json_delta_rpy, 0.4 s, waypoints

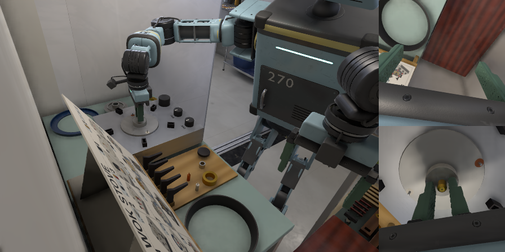R 461 -395 925, 0 -1 -100, -43 -90 1, 21. L 520 192 1098, 0 0 -100, 0 100 0, 110. Base. Camera 912 192 1426, -64 -50 -59, -66 75 8

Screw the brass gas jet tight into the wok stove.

{"right": {"position": {"x": 0.6, "y": -0.5, "z": -0.5}, "rotation": {"roll": 0.0, "pitch": 0.0, "yaw": 43.0}}, "left": {"position": {"x": 0.0, "y": 0.0, "z": -0.1}}}
